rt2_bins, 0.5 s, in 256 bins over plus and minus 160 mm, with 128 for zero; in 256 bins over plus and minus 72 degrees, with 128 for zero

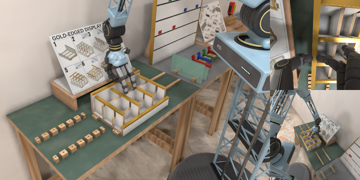R 583 -260 128, -4 4 -100, -61 79 5, 8, tips 0 -18 159, 30 95 176, 0 13 160, -30 95 176. Base. Camera 674 798 768, -15 -82 -55, -99 16 3

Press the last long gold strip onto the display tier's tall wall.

0 128 128 114 128 128 128 255 128 128 128 128 128 128 128 128 128 128 128 128 128 128 128
